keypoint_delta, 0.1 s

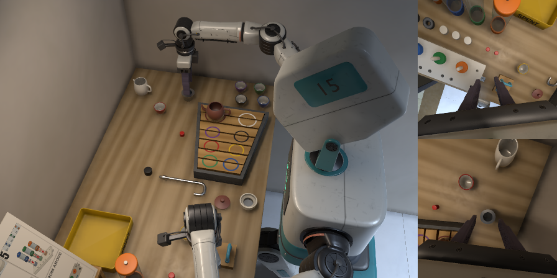R -88 1086 1146, 1 100 -1, 9 1 100, 64. L -23 1022 401, 0 100 0, -34 0 94, 41. Base. Camera 1159, 0 78 63, 100 1 0

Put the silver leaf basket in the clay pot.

R500505500498501502498499502 L500500500500500500500500500 B500500500
